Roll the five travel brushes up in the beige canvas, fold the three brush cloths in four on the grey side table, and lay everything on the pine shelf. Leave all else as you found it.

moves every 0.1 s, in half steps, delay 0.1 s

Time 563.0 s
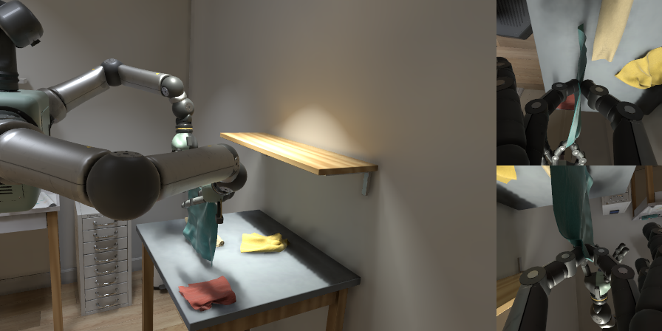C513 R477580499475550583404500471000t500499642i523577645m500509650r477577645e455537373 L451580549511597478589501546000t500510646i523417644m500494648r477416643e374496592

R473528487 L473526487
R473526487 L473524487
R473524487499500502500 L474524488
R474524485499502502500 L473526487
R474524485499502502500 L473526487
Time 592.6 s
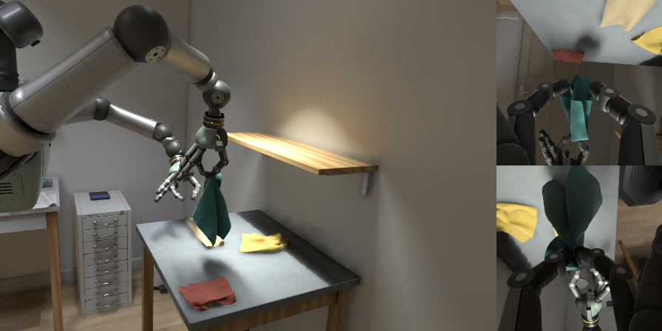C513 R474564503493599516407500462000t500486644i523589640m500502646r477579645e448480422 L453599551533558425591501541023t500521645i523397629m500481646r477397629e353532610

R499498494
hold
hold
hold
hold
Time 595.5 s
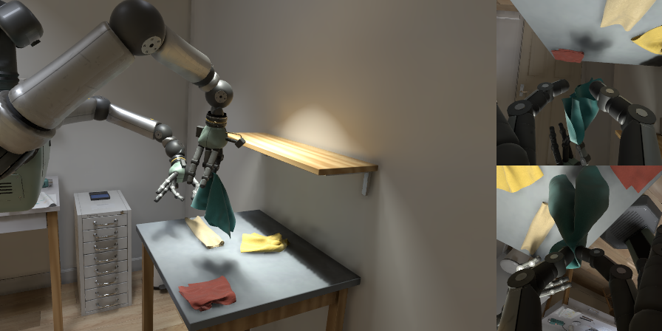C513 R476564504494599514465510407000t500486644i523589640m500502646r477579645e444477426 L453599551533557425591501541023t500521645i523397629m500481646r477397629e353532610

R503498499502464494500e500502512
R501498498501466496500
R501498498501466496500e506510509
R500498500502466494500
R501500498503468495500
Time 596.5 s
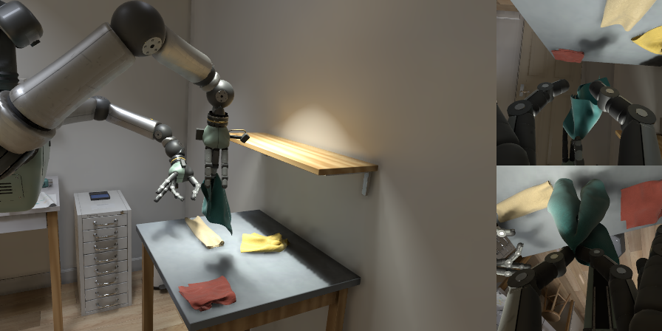C513 R477563505494599512522513403000t500486643i523589640m500502646r477579645e444477428 L453599551533557425591501541023t500521645i523397629m500481646r477397629e353532610

hold
R498498496500500500500 L498498496
hold
hold
hold
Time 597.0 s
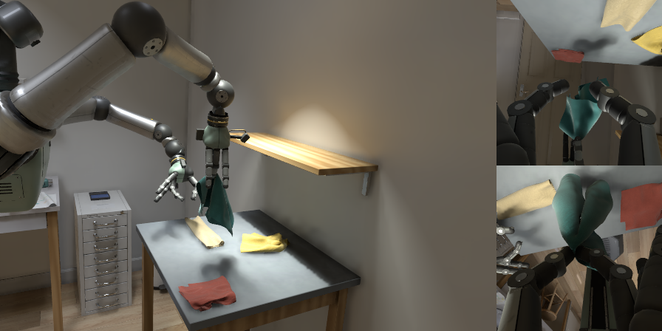C513 R477563505494599513524514404000t500486643i523589640m500502646r477579645e445477428 L453599551533558425591501541023t500521645i523397629m500481646r477397629e353532610

hold
hold
hold
hold
hold
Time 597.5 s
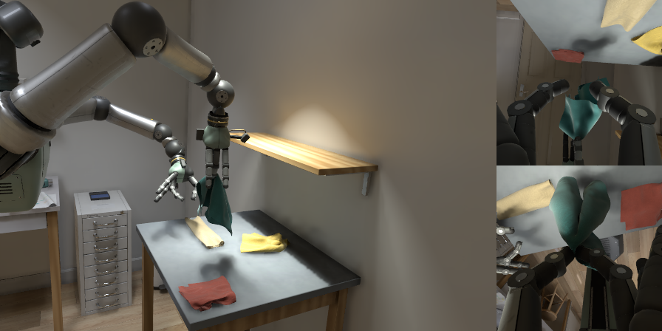C513 R477563505494599513524514404000t500486643i523589640m500502646r477579645e445477428 L453599551533558425591501541023t500521645i523397629m500481646r477397629e353532610

hold
hold
hold
hold
hold
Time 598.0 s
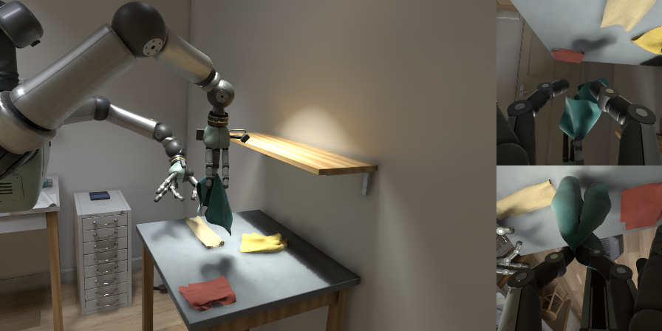C513 R477563505494599513524514404000t500486643i523589640m500502646r477579645e445477428 L453599551533558425591501541023t500521645i523397629m500481646r477397629e353532610

hold
hold
hold
R499494497 L500494493495500497500t500497500m500502500
R499488497 L501488484487500494500t500495498i500502501m500506498r500501501
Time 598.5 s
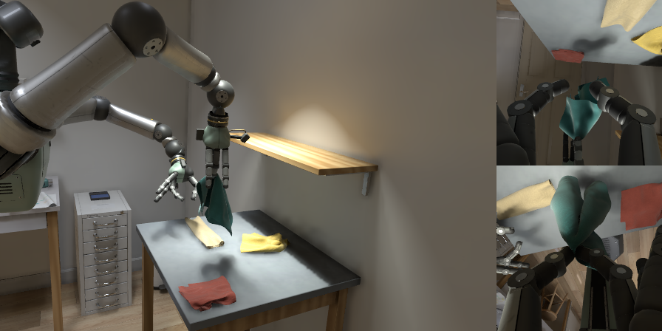C513 R477563505494599513524514404000t500486643i523589640m500502646r477579645e445477428 L453599551533557425591500541023t500521645i523397629m500481646r477397629e353532610

R499482497 L501484477481500492500t500498500i500500501m500501500
R498476496 L503480473476500489500t500497499m500503499
R498476496 L503478471474500488500t500492498i500502502m500510497r500504503
R497478498 L504478469474500488500t500500501i500499500m500500501r500500499
R499478497 L504480469476500489500t500495499i500502502m500506499r500502501
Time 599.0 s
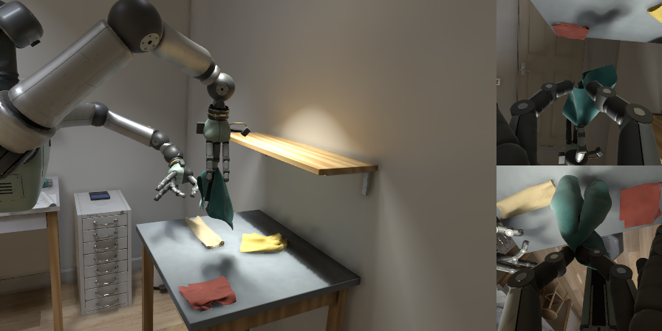C513 R477558505494599513524514404000t500486643i523589640m500502646r477579645e443475428 L454594545537538415591501541010t500515644i523399630m500488644r477400631e350538611

R499478497 L504482469476500489500t500504501i500499499m500494502r500497498
R499480497 L505482467474500488500r500499499e508530495
R499480497 L505482467475500486500r500498499e509534494
R499482497 L506484466477500487500e510540492
R498484496 L506486466476498489500e514544490
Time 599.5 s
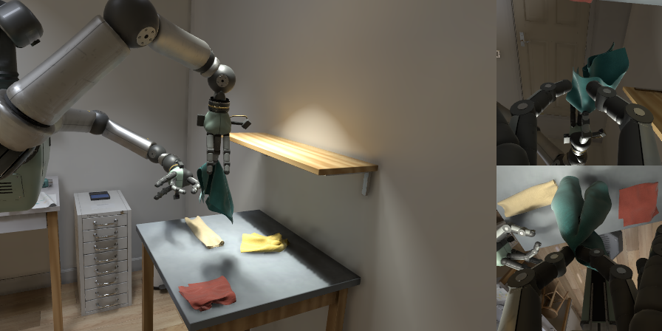C513 R478553505494599513524514404000t500486643i523589640m500502646r477579645e441473429 L455589537540514409592500540017t500518644i523398629m500484646r477398629e350546610

R498484496 L506486466476500489500
R499482497 L507486464476500489500
R499484497 L508486462476500489500
R498486496 L507488464476498489500
R498486496 L506488461476498489500
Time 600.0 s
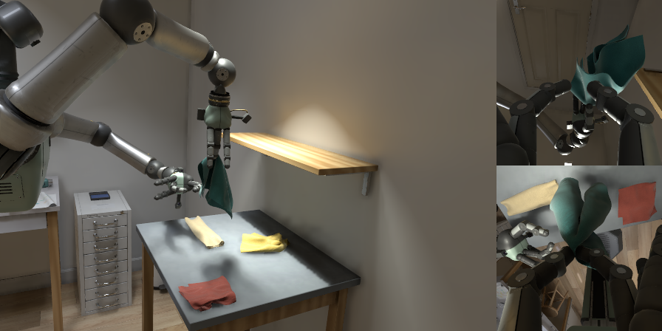C513 R477549505494599513524514404000t500486643i523589640m500502646r477579645e439472429 L458585528540489409592500540018t500518645i523398629m500483646r477397629e353558607

R498486496 L507488459476500489500
R499486497 L508490458474500488500
R499486497 L510490459474500488500
R499488497 L509490461476500489500
R498488496 L508490458476500489500
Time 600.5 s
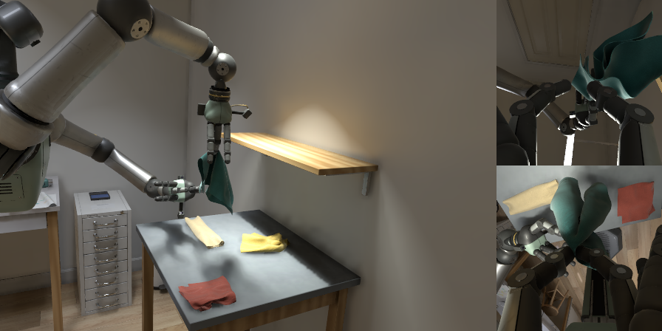C513 R478546505494599513524514404000t500486643i523589640m500502646r477579645e437470430 L460581518538465414592500540018t500518645i523398629m500483646r477397629e359572600

R497490498 L506492461478498490500
R497492498 L507494464479498491500
R498494496 L506494473484500492500
R499494497 L503496481489500495500
R498496499 L500498488
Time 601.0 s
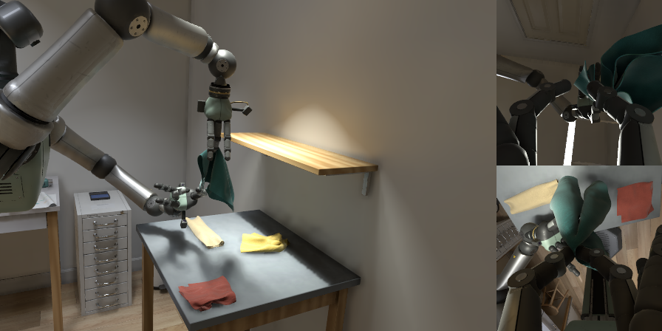C513 R477544505494599513524514404000t500486643i523589640m500502646r477579645e436470430 L462580510534448422591500540018t500518645i523398629m500483646r477397629e364586589

L499498494498500499500
L498498499
hold
hold
hold
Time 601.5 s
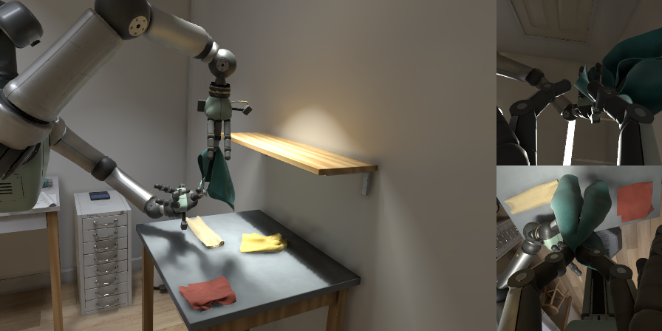C513 R478543505494599513524514404000t500486643i523589640m500502646r477579645e436469431 L463580508534445423591500540018t500518645i523398629m500483646r477397629e365587587

hold
hold
hold
hold
hold
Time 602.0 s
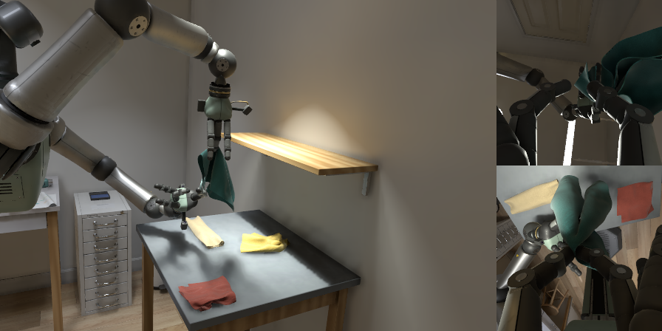C513 R478543505494599513524514404000t500486643i523589640m500502646r477579645e436469431 L463580508534445423591500540018t500518645i523398629m500483646r477397629e365587587

hold
L500498493
L502498487
L505498482
L507498478
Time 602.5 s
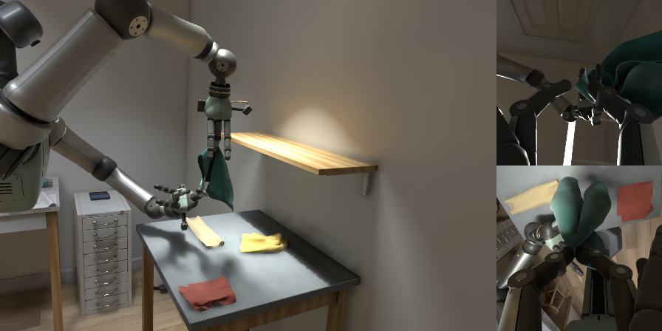C513 R478543505494599512524513404000t500486643i523589640m500502646r477579645e436469431 L463579507534445423591500540018t500518645i523398629m500483646r477397629e366588587

L507498478
L505498482
L504496483
L503494485
L502490487
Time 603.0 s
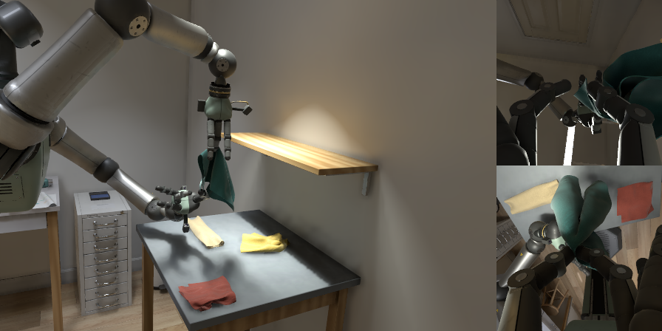C513 R478543505494599513524514404000t500486643i523589640m500502646r477579645e436469431 L465579503534445423591500541018t500518645i523398629m500483646r477397629e368588584

L502486489
L502484494
L501482496
L498484496
L498488496
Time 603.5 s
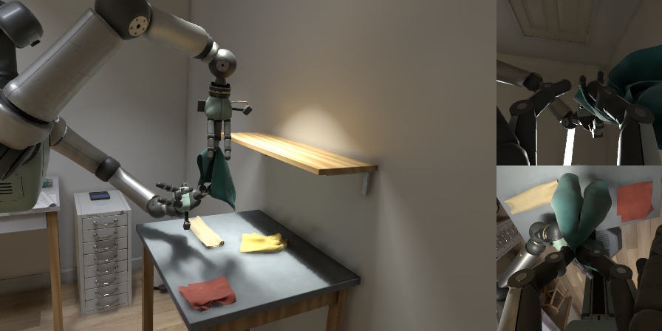C513 R478543505494599513524514404000t500486643i523589640m500502646r477579645e436469431 L466575500534445423591500540018t500518645i523398629m500483646r477397629e370587585

hold
L498496499
hold
hold
hold
hold
